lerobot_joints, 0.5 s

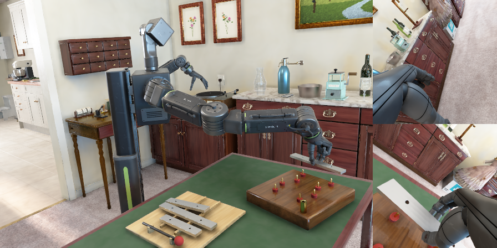R joints 65 53 -53 45 96 -65 -51, 617 -473 121, 0 1 -100, 86 52 0, 26, tips 13 19 104, 20 58 105, 6 57 105, -8 36 47, -18 35 43. L joints -64 62 92 129 89 -81 12, 321 453 281, 0 0 -100, -100 0 0, 81, tips 13 10 103, 18 -89 104, 3 -90 105, -11 -90 102, -24 -88 86. Torso joints 715. Base. Camera 87 -1487 568, 7 96 -25, 99 -9 -7
{"right_j1.pos": 65.2, "right_j2.pos": 53.2, "right_j3.pos": -53.3, "right_j4.pos": 44.7, "right_j5.pos": 96.4, "right_j6.pos": -65.4, "right_j7.pos": -50.6, "right_grip.pos": 32, "right_thumb_x.pos": 12.7, "right_thumb_y.pos": 18.8, "right_thumb_z.pos": 104.3, "right_index_x.pos": 19.5, "right_index_y.pos": 57.8, "right_index_z.pos": 105.3, "right_middle_x.pos": 5.7, "right_middle_y.pos": 57.0, "right_middle_z.pos": 105.2, "right_ring_x.pos": -8.3, "right_ring_y.pos": 35.9, "right_ring_z.pos": 47.0, "right_little_x.pos": -18.1, "right_little_y.pos": 34.6, "right_little_z.pos": 42.6, "left_j1.pos": -63.8, "left_j2.pos": 62.0, "left_j3.pos": 91.9, "left_j4.pos": 129.3, "left_j5.pos": 89.1, "left_j6.pos": -80.8, "left_j7.pos": 11.5, "left_grip.pos": 100, "left_thumb_x.pos": 12.6, "left_thumb_y.pos": 10.4, "left_thumb_z.pos": 103.3, "left_index_x.pos": 17.7, "left_index_y.pos": -89.1, "left_index_z.pos": 104.2, "left_middle_x.pos": 3.4, "left_middle_y.pos": -89.5, "left_middle_z.pos": 105.2, "left_ring_x.pos": -10.5, "left_ring_y.pos": -90.1, "left_ring_z.pos": 102.1, "left_little_x.pos": -23.6, "left_little_y.pos": -87.9, "left_little_z.pos": 85.7, "t1.pos": 714.7, "forward.pos": 0.0, "left.pos": 0.0, "turn_left.pos": 0.0}

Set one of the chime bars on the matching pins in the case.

{"right_j1.pos": 65.4, "right_j2.pos": 52.6, "right_j3.pos": -53.5, "right_j4.pos": 43.8, "right_j5.pos": 96.0, "right_j6.pos": -64.8, "right_j7.pos": -51.2, "right_grip.pos": 14, "right_thumb_x.pos": 13.3, "right_thumb_y.pos": 34.2, "right_thumb_z.pos": 100.9, "right_index_x.pos": 19.1, "right_index_y.pos": 52.6, "right_index_z.pos": 104.5, "right_middle_x.pos": 5.0, "right_middle_y.pos": 48.1, "right_middle_z.pos": 102.2, "right_ring_x.pos": -8.5, "right_ring_y.pos": 35.5, "right_ring_z.pos": 46.6, "right_little_x.pos": -17.8, "right_little_y.pos": 34.7, "right_little_z.pos": 42.5, "left_j1.pos": -63.8, "left_j2.pos": 62.0, "left_j3.pos": 91.8, "left_j4.pos": 129.3, "left_j5.pos": 89.1, "left_j6.pos": -80.8, "left_j7.pos": 11.5, "left_grip.pos": 100, "left_thumb_x.pos": 12.6, "left_thumb_y.pos": 10.4, "left_thumb_z.pos": 103.3, "left_index_x.pos": 17.7, "left_index_y.pos": -89.1, "left_index_z.pos": 104.2, "left_middle_x.pos": 3.4, "left_middle_y.pos": -89.5, "left_middle_z.pos": 105.2, "left_ring_x.pos": -10.5, "left_ring_y.pos": -90.1, "left_ring_z.pos": 102.1, "left_little_x.pos": -23.6, "left_little_y.pos": -87.9, "left_little_z.pos": 85.7, "t1.pos": 714.8, "forward.pos": 0.0, "left.pos": 0.0, "turn_left.pos": 0.0}
